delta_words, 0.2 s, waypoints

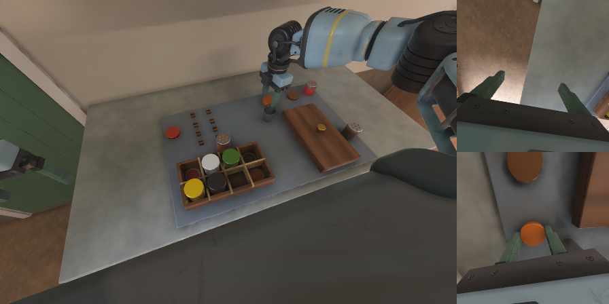R 158 425 505, 0 100 -1, 47 -1 -88, 48. L -421 339 122, 0 100 -1, 95 0 32, 110. Base. Head -19 58. Camera 458, 0 85 53, 100 0 0

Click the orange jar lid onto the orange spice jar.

R left 5 up 30 near 7 cw 1 close 11 L right 0 B500500500
